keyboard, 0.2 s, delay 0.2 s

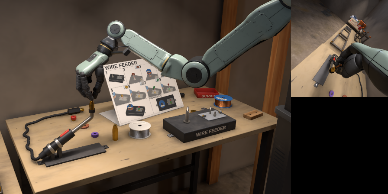R -199 436 1186, 0 100 0, -85 0 -52, 0, tips 18 44 148, 31 62 150, 8 63 148, -13 49 72. Base. Camera 675, 1 35 94, 100 -2 0

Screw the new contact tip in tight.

> e17
